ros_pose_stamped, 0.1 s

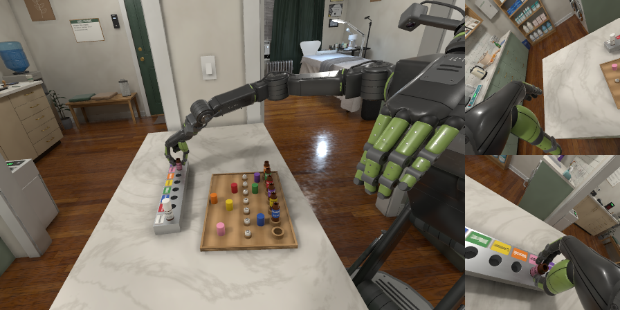R 634 -526 67, 3 -2 -100, 84 -53 4, 18, tips 15 30 124, 24 62 125, 6 64 125, -10 43 56, -22 42 51. L 448 128 335, 0 0 -100, -100 0 0, 96, tips 15 12 123, 21 -106 124, 4 -106 125, -13 -107 122, -28 -104 102. Base. Camera 746 290 511, -33 -81 -48, -91 41 -6
right_pose: {position: {x: 0.6342, y: -0.5257, z: 0.0671}, orientation: {x: 0.876, y: 0.482, z: 0.009, w: 0.019}}
right_gripper: {position: 0.0181}
right_thumb: {thumb_x: 0.0151, thumb_y: 0.0299, thumb_z: 0.1239}
right_index: {index_x: 0.0239, index_y: 0.0622, index_z: 0.1255}
right_middle: {middle_x: 0.0062, middle_y: 0.0637, middle_z: 0.1250}
right_ring: {ring_x: -0.0098, ring_y: 0.0431, ring_z: 0.0557}
right_little: {little_x: -0.0220, little_y: 0.0415, little_z: 0.0508}
left_pose: {position: {x: 0.4480, y: 0.1283, z: 0.3352}, orientation: {x: 0.707, y: -0.707, z: -0.002, w: 0.001}}
left_gripper: {position: 0.0960}
left_thumb: {thumb_x: 0.0150, thumb_y: 0.0120, thumb_z: 0.1231}
left_index: {index_x: 0.0211, index_y: -0.1056, index_z: 0.1242}
left_middle: {middle_x: 0.0040, middle_y: -0.1062, middle_z: 0.1253}
left_ring: {ring_x: -0.0125, ring_y: -0.1069, ring_z: 0.1215}
left_little: {little_x: -0.0281, little_y: -0.1044, little_z: 0.1022}
base: {forward: 0.0000, left: 0.0000, turn_left: 0.000}

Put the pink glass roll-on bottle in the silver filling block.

right_pose: {position: {x: 0.6311, y: -0.5190, z: 0.0953}, orientation: {x: 0.873, y: 0.487, z: 0.010, w: 0.018}}
right_gripper: {position: 0.0485}
right_thumb: {thumb_x: 0.0151, thumb_y: 0.0133, thumb_z: 0.1239}
right_index: {index_x: 0.0240, index_y: 0.0793, index_z: 0.1255}
right_middle: {middle_x: 0.0062, middle_y: 0.0788, middle_z: 0.1250}
right_ring: {ring_x: -0.0098, ring_y: 0.0416, ring_z: 0.0597}
right_little: {little_x: -0.0215, little_y: 0.0405, little_z: 0.0543}
left_pose: {position: {x: 0.4479, y: 0.1283, z: 0.3353}, orientation: {x: 0.707, y: -0.707, z: -0.001, w: 0.001}}
base: {forward: -0.0001, left: -0.0001, turn_left: 0.000}
